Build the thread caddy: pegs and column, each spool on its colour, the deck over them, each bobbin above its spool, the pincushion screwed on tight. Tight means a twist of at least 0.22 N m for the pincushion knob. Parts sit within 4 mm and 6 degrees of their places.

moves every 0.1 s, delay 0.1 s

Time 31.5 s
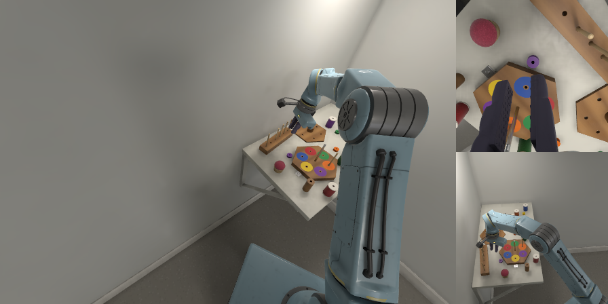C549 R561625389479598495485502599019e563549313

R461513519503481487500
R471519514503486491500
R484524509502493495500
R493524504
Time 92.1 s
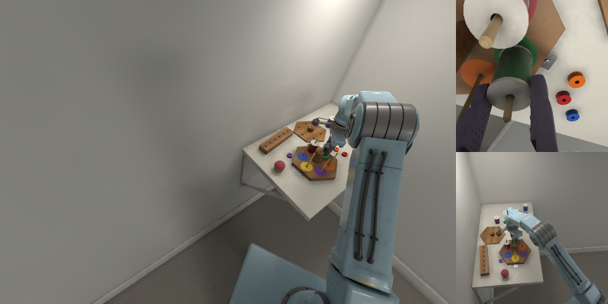C549 R612649386500600500527500596037e576562321

hold
R500501500
hold
R500501500500500500510
R500501500500500500507
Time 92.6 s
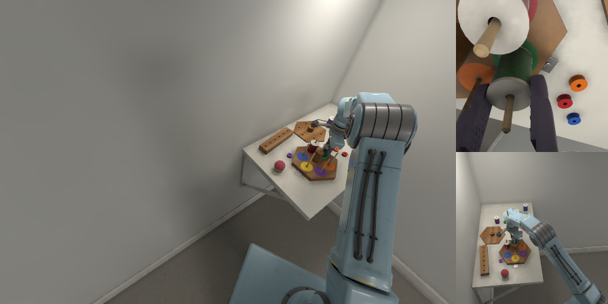C549 R612649386500600500528500596037e576562321

hold
R500500500
hold
hold
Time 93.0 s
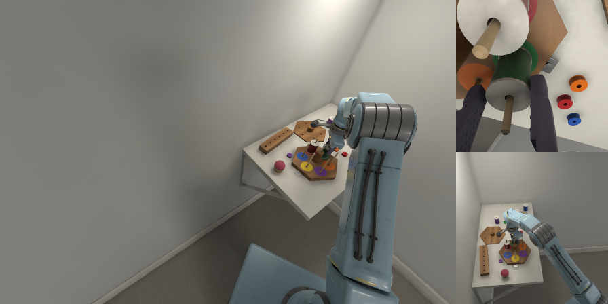C549 R612649386500600500528500596044e576562321

hold
R501490501500501500500
R504481502500503501507
R512484502501509504500
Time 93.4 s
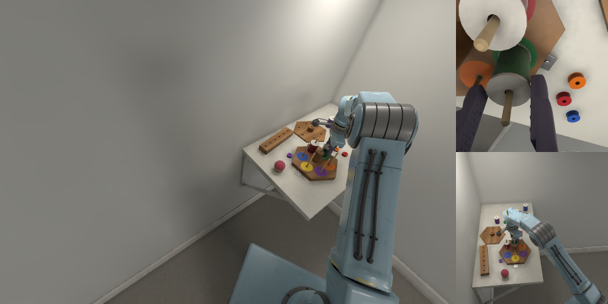C549 R613645386500600500529500596046e576561320

R522494502502516506500
R532499503504523508500
R539500504506529510500
R542500506508531510500
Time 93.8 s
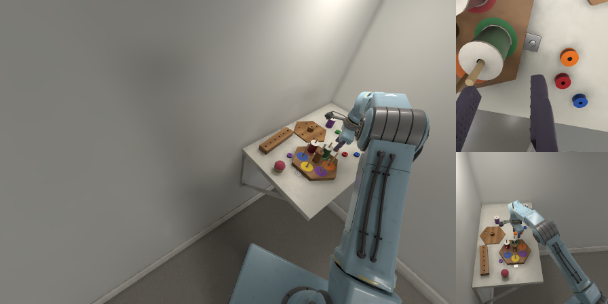C549 R623644387491599506554500584051e583564320

R541501509509532509500
R538500514510531508500
R538500519511532507500
R536500524512532505500
